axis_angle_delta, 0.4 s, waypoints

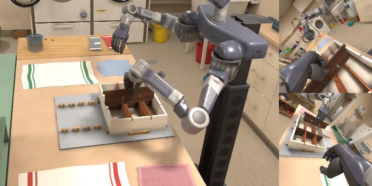R 420 -316 212, 11 10 -99, 50 86 14, 26, tips 15 26 124, 21 67 126, 3 67 125, -12 67 122, -28 69 110. L 441 71 181, 5 -18 -98, 18 97 -17, 0, tips 16 -42 123, 21 -57 126, 2 -52 125, -13 -49 121, -27 -52 110. Base. Camera 831 1412 1007, -25 -82 -51, -96 26 7

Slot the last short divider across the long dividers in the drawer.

right position: 0.0 0.0 0.0; gripper: 2.6; thumb: 0.0 0.0 0.0; index: 0.0 0.0 0.0; middle: 0.0 0.0 0.0; ring: 0.0 0.0 0.0; little: 0.0 0.0 0.0
left position: -2.6 0.8 -0.1; rotation: 0.01 0.03 -1.00 11.7; thumb: 0.1 -3.5 -2.1; index: -0.2 2.6 -1.3; middle: 0.3 1.2 -0.6; ring: 0.1 0.5 -0.2; little: 0.0 0.0 0.0
base: 0.0 0.0 0.0
